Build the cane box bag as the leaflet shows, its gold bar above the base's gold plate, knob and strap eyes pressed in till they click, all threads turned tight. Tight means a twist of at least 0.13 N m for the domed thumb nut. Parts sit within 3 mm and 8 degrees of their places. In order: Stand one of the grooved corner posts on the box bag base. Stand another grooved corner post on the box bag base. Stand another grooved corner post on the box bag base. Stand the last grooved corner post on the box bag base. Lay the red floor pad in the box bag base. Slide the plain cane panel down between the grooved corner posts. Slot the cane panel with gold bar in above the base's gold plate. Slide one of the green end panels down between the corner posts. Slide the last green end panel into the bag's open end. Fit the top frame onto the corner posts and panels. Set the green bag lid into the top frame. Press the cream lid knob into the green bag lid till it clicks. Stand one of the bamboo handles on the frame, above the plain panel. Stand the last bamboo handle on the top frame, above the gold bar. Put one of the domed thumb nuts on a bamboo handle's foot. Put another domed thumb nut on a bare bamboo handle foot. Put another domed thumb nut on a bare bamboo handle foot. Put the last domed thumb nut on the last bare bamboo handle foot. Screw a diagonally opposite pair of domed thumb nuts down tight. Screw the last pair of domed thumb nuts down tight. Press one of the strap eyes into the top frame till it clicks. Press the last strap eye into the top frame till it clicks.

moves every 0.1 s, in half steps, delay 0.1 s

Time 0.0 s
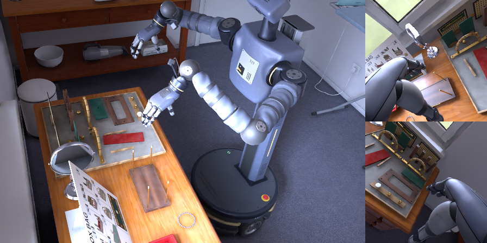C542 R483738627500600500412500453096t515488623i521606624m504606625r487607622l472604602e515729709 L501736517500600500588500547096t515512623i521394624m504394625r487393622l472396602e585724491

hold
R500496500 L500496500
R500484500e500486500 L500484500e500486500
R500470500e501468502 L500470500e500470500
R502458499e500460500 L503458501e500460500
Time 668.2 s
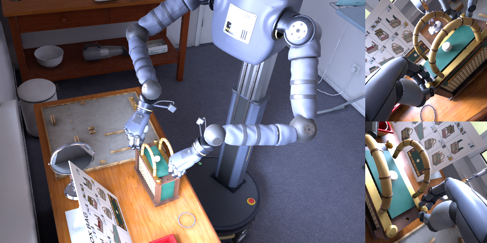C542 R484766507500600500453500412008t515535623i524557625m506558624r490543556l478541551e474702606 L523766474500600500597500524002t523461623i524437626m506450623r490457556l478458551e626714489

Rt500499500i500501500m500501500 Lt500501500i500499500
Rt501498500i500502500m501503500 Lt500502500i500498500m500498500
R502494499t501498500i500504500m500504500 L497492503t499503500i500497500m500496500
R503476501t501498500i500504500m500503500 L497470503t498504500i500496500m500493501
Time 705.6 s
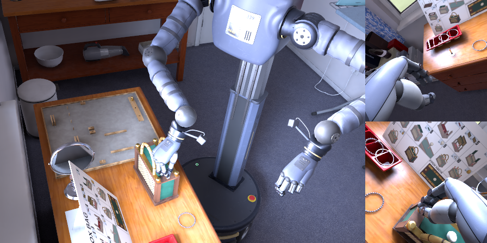C542 R513763472512599497425507435000t517546624i524554626m506551625r490543556l478541551e494703564 L605734439500600500573500568021t515471625i524435625m506435625r490460566l479461559e688657493

Rm500496498
Ri498493498l500501500
hold
hold
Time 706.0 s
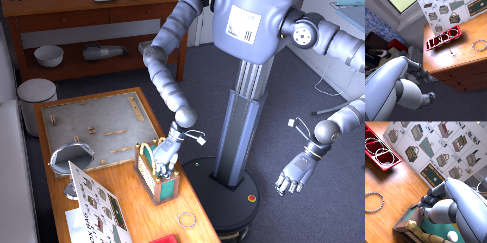C542 R513763472512599497425507435000t517545624i524553626m506550625r490543556l478542551e494703564 L605734439500600500573501568021t515471625i524435625m506435625r490460566l479461559e688657493

R496500502499498498500
R496492502499496498500
R495486504499494498500
R495484509497494497500
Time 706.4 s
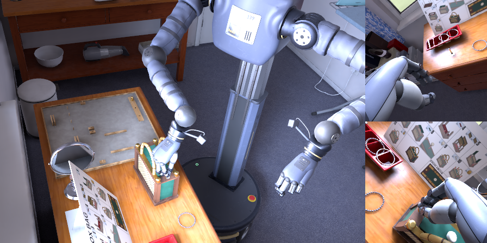C542 R513762472512599497426507433000t517545624i524553626m506550625r490543556l478542551e493702564 L605734439500600500573500568021t515471625i524435625m506435625r490460566l479461559e688657493

Rt499508497i498494497
Rt499510496i498493497
Rt499508497i498494498
Rt498506498m500497499
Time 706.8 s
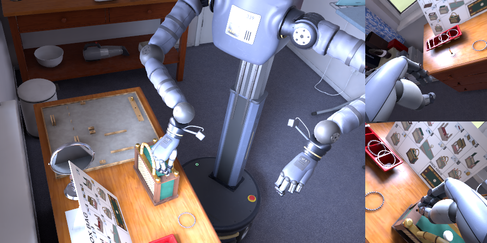C542 R513761473513599496427507432000t517546624i524554626m506550625r490543556l478542551e491702566 L605734439500600500573500568021t515471625i524435625m506435625r490460566l479461559e688657493

hold
Rt499508497m500496498
R500498500503492503500t499510496i499493497
R501494497509480507500
